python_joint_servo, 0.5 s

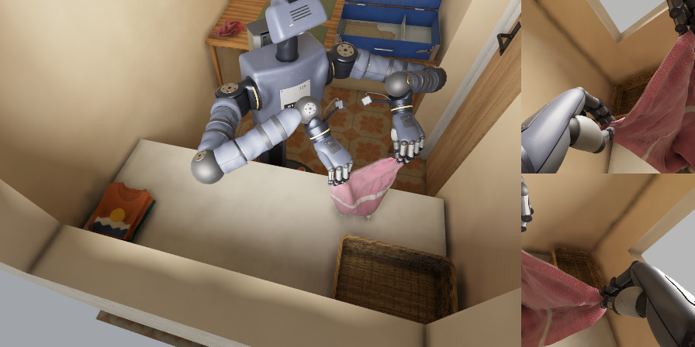R joints 101 36 -72 123 59 -93 74, 504 -68 361, 26 4 -97, 96 14 26, 0, tips 14 44 125, 24 56 127, 4 47 125, -13 47 122, -28 49 109. L joints 80 50 -54 128 58 -86 52, 510 144 332, 27 -8 -96, -92 28 -28, 3, tips 12 -42 122, 20 -59 125, 4 -60 125, -13 -55 122, -28 -57 109. Torso joints 657. Base. Camera 861 -452 1110, -53 20 -82, 43 90 -6
right.servo_j([1.761, 0.629, -1.265, 2.142, 1.038, -1.624, 1.290])
right.gripper.move(0.000)
right.move_thumb(0.014, 0.044, 0.125)
right.move_index(0.024, 0.056, 0.127)
right.move_middle(0.004, 0.047, 0.125)
right.move_ring(-0.013, 0.047, 0.122)
right.move_little(-0.028, 0.049, 0.109)
left.servo_j([1.390, 0.879, -0.938, 2.235, 1.007, -1.496, 0.913])
left.gripper.move(0.003)
left.move_thumb(0.012, -0.042, 0.122)
left.move_index(0.020, -0.059, 0.125)
left.move_middle(0.004, -0.060, 0.125)
left.move_ring(-0.013, -0.055, 0.122)
left.move_little(-0.028, -0.057, 0.109)
torso.move(0.657)
base.move(0.000, 0.000, 0.000)

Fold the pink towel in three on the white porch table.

right.servo_j([1.850, 0.730, -1.197, 2.188, 1.078, -1.619, 1.235])
right.move_thumb(0.019, 0.081, 0.106)
right.move_index(0.018, 0.030, 0.116)
right.move_middle(0.005, 0.037, 0.120)
left.servo_j([1.554, 0.746, -0.953, 2.262, 0.949, -1.695, 1.103])
left.gripper.move(0.000)
left.move_thumb(0.016, -0.051, 0.119)
left.move_index(0.020, -0.052, 0.122)
left.move_middle(0.004, -0.055, 0.123)
